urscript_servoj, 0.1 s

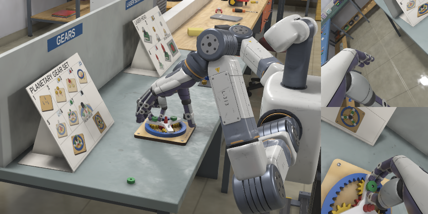R joints 115 50 -115 121 -117 73 -91, 532 -203 51, 0 1 -100, 98 -21 0, 18, tips 14 30 124, 24 63 125, 6 62 125, -10 40 64, -21 39 58. L joints 153 87 -88 107 100 -116 23, 321 457 339, 0 0 -100, -100 0 0, 96, tips 15 12 123, 21 -106 124, 4 -106 125, -13 -107 122, -28 -104 102. Torso joints 573. Camera 42 1581 828, 24 -90 -37, -96 -27 5
servoj([2.0039, 0.8786, -2.0090, 2.1151, -2.0429, 1.2697, -1.5946]) # right
rq_move(209) # right
set_thumb([0.014, 0.030, 0.124]) # right
set_index([0.024, 0.063, 0.125]) # right
set_middle([0.006, 0.062, 0.125]) # right
set_ring([-0.010, 0.040, 0.064]) # right
set_little([-0.021, 0.039, 0.058]) # right
servoj([2.6680, 1.5231, -1.5402, 1.8743, 1.7475, -2.0226, 0.3932]) # left
rq_move(0) # left
set_thumb([0.015, 0.012, 0.123]) # left
set_index([0.021, -0.106, 0.124]) # left
set_middle([0.004, -0.106, 0.125]) # left
set_ring([-0.013, -0.107, 0.122]) # left
set_little([-0.028, -0.104, 0.102]) # left
set_torso([0.573])

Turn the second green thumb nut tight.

servoj([1.9703, 0.7062, -1.9747, 2.0274, -1.9486, 1.5935, -1.1094]) # right
rq_move(250) # right
set_thumb([0.017, 0.046, 0.119]) # right
set_index([0.023, 0.056, 0.123]) # right
set_middle([0.006, 0.054, 0.122]) # right
set_ring([-0.010, 0.040, 0.061]) # right
set_little([-0.021, 0.040, 0.056]) # right
servoj([2.6674, 1.5228, -1.5408, 1.8739, 1.7474, -2.0214, 0.3934]) # left
